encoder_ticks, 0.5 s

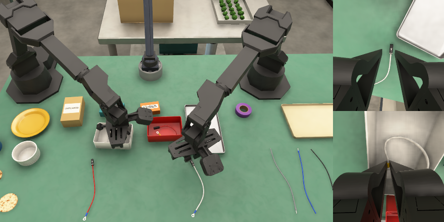R joints 52 30 87 0 63 -44, 345 -98 16, -1 1 -100, -99 -11 0, 3. L joints 42 34 75 0 70 64, 431 132 38, 0 0 -100, -37 93 0, 23. Camera 793 36 736, -62 3 -78, 3 100 1
2643,2391,3041,2053,2761,1542,3,2530,2438,2905,2048,2846,2780,23

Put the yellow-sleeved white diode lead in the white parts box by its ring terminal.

2640,2385,3050,2053,2770,1606,0,2530,2438,2905,2048,2846,2780,23
